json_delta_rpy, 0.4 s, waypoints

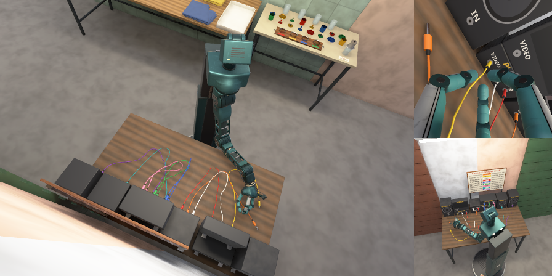R 615 135 91, 86 -33 -38, -14 -88 46, 19, tips 0 -18 152, 15 9 152, -16 9 152. Base. Camera 807 -231 1374, -46 12 -88, 6 99 11

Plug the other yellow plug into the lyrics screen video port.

{"arm": {"position": {"x": -105.1, "y": 123.5, "z": -35.4}, "rotation": {"roll": 3.9, "pitch": 10.5, "yaw": 13.5}, "grip": 0.14, "thumb": {"thumb_x": 0.0, "thumb_y": -0.3, "thumb_z": 0.0}, "index": {"index_x": 0.4, "index_y": 0.5, "index_z": 0.2}, "middle": {"middle_x": -0.7, "middle_y": -0.4, "middle_z": 0.2}}}
